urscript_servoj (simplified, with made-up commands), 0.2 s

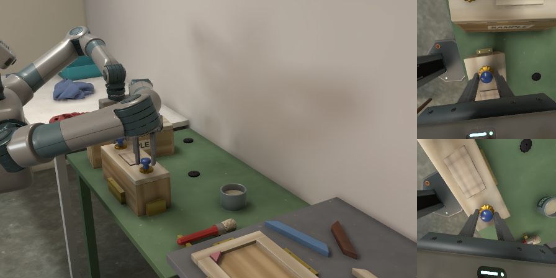R joints 116 42 -104 121 -72 84 18, 496 -188 177, 0 0 -100, 85 -53 0, 44. L joints 118 25 -105 119 111 -76 2, 477 62 176, 0 0 -100, 100 7 0, 44. Torso joints 570. Base. Camera 1 -1757 912, 39 84 -37, 90 -43 -2
right: servoj([2.0193, 0.7391, -1.8133, 2.1177, -1.2580, 1.4615, 0.3145])
right: rq_move(167)
left: servoj([2.0617, 0.4338, -1.8400, 2.0701, 1.9430, -1.3237, 0.0322])
left: rq_move(167)
set_torso([0.570])
set_base([0.000, 0.000, 0.0000])

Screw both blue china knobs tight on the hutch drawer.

right: servoj([1.9736, 0.7473, -1.7536, 2.1170, -1.2730, 1.5028, -0.2936])
left: servoj([2.1317, 0.4124, -1.9258, 2.0689, 1.9845, -1.2475, 0.6096])
set_base([0.000, 0.000, 0.0001])
